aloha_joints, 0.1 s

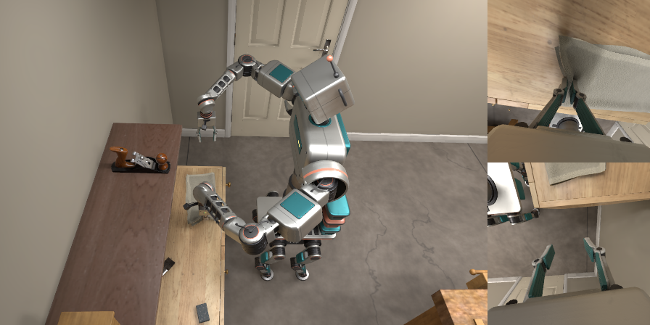R joints 100 40 -105 97 -112 96 109, 557 -240 139, 0 0 -100, 99 13 0, 70. L joints 81 39 -97 96 -120 85 38, 548 200 23, 1 -13 -99, 10 -99 13, 7. Torso joints 355. Camera 464 1065 1474, -6 -64 -76, -100 3 6
[1.408, 0.687, -1.695, 1.678, -2.091, 1.481, 0.667, 0.05, 1.748, 0.691, -1.841, 1.695, -1.957, 1.678, 1.907, 0.49, 0.355]

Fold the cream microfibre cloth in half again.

[1.448, 0.692, -1.688, 1.740, -2.123, 1.503, 0.718, 0.00, 1.748, 0.693, -1.841, 1.698, -1.958, 1.678, 1.908, 0.49, 0.355]
